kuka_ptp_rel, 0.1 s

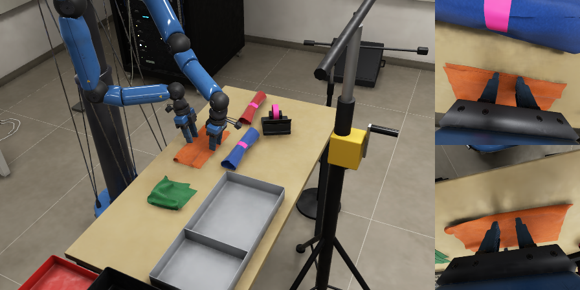R joints -32 -4 95 -7 -79 33, 413 -44 31, 24 0 -97, 1 100 0, 35. L joints -28 39 33 4 -79 -153, 525 -43 25, -15 0 -99, -1 -100 0, 37. Torso joints 840. Base. Camera 1289 -1346 1165, -40 69 -60, 89 46 -6

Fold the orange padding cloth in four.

R: PTP_REL {A1 -0.02, A2 0.07, A3 -0.54, A4 -0.01, A5 0.47, A6 0.08}
L: PTP_REL {A1 -0.06, A2 0.17, A3 -0.63, A4 0.01, A5 0.46, A6 0.02}
